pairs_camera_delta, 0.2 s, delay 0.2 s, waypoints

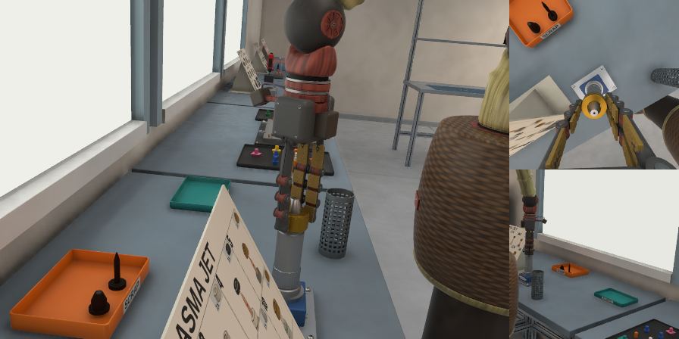R 59 66 691, -8 95 31, 58 -22 79, 48. Camera 460, 8 -95 -31

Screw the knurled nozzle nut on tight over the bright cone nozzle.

position x=+0 y=+0 z=+1 rotation rx=-4.3 ry=+53.2 rz=+17.6 grip=-9
